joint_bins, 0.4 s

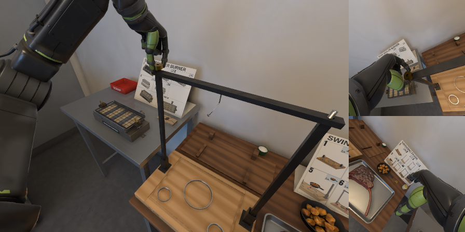R joints 72 140 -64 108 122 -64 -24, 178 -582 1150, 0 0 -100, 100 -9 0, 96, tips 15 -12 123, 21 106 124, 4 106 125, -13 107 122, -28 104 102. L joints 108 39 -61 89 78 -102 40, 513 186 1300, 1 -1 -100, -99 14 -1, 12, tips 8 -28 124, 22 -65 126, 7 -45 69, -10 -42 62, -22 -40 56. Torso joints 458. Base. Head 16 37. Camera 104 22 1441, 77 21 -60, 27 -96 0

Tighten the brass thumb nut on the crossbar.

128 128 128 128 128 128 128 255 128 128 128 128 128 128 128 128 128 128 128 128 128 128 128 128 128 128 128 128 128 128 0 123 130 129 132 127 129 128 128 128 128 128 128 128 128 128 128 128 128 128 128 128
